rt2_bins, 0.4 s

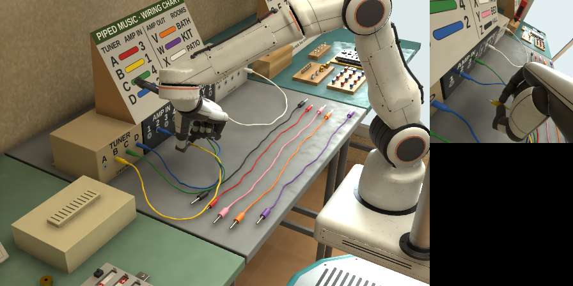R 539 203 61, 19 0 -98, 0 -100 0, 0, tips 24 52 154, 26 78 157, 9 64 88, -14 61 79, -31 59 72. Base. Camera -146 1181 800, 45 -73 -52, -85 -53 0

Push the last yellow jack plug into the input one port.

0 144 128 123 128 128 123 255 128 128 128 128 128 128 128 128 128 128 128 128 128 128 128 128 128 128
